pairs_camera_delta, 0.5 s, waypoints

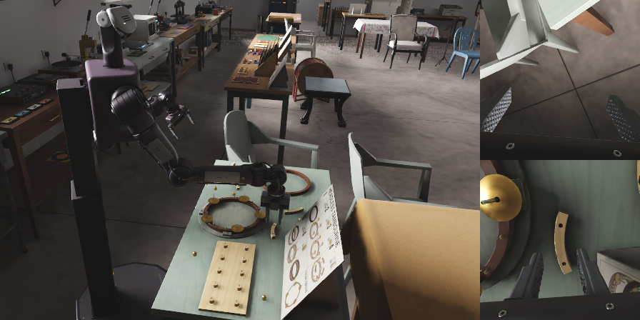R 135 243 1557, -3 89 45, 99 10 -13, 38. L -285 -161 2026, 34 66 66, -59 70 -39, 110. Base. Camera 973, 3 -89 -45

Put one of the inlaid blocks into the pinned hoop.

R: position x=-1 y=+40 z=+21 | L: position x=+0 y=+0 z=+0 | base forward=+0 left=+0 turn_left=+0.0
